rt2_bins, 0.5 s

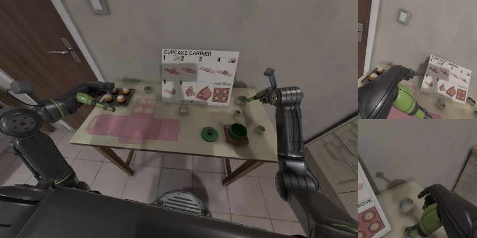R 635 -285 121, 46 39 -80, 67 -74 2, 54, tips 15 0 124, 15 94 125, 6 43 74, -10 40 66, -21 39 60. L 388 315 245, 46 -75 -46, -88 -45 -16, 96, tips 15 12 123, 21 -106 124, 4 -106 125, -13 -107 122, -28 -104 102. Base. Head 10 51. Camera 96 14 533, 62 11 -78, 17 -99 0

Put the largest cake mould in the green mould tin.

0 156 112 106 116 151 102 113 128 128 128 128 128 128 128 128 128 128 128 128 128 128 128 128 128 128 128 128 128 0 128 128 128 128 128 128 128 128 128 128 128 128 128 128 128 128 128 128 128 128
